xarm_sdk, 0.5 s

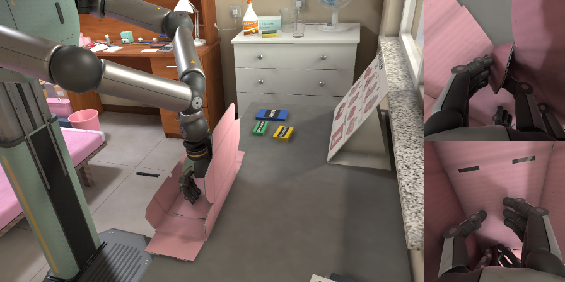R 561 -35 780, -1 0 -100, -100 4 1, 29, tips 0 -23 144, 23 24 146, 0 23 146, -23 25 146. L 583 77 786, 34 2 -94, 71 -66 25, 0, tips 0 4 143, 23 -9 146, 0 -13 146, -23 -18 142. Base. Camera 935 -779 1439, -35 80 -49, 93 35 -10
right.set_servo_cartesian([561.5, -35.3, 779.9, 179.7, 0.0, -92.2])
right.set_gripper_position(195)
right.move_thumb(0.0, -23.2, 143.9)
right.move_index(23.0, 23.5, 145.9)
right.move_middle(0.0, 23.4, 146.1)
right.move_ring(-23.0, 24.8, 146.1)
left.set_servo_cartesian([583.5, 77.0, 785.6, 165.4, -13.8, 50.9])
left.set_gripper_position(0)
left.move_thumb(0.0, 4.4, 143.3)
left.move_index(23.0, -8.5, 146.1)
left.move_middle(0.0, -13.0, 145.6)
left.move_ring(-23.0, -17.9, 142.4)
base.move(0.0, 0.0, 0.0)

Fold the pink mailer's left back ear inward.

right.set_servo_cartesian([563.6, -36.4, 772.5, 179.9, 0.1, -92.3])
right.set_gripper_position(213)
right.move_thumb(0.0, -25.7, 144.5)
right.move_index(23.0, 24.3, 146.4)
right.move_middle(0.0, 23.6, 146.8)
right.move_ring(-23.0, 24.0, 146.8)
left.set_servo_cartesian([584.0, 75.0, 766.7, 165.4, -13.4, 50.8])
left.move_thumb(0.0, -4.9, 138.4)
left.move_index(23.0, -1.6, 143.7)
left.move_middle(0.0, -7.3, 144.2)
left.move_ring(-23.0, -19.8, 145.1)
base.move(0.0, 0.1, 0.0)
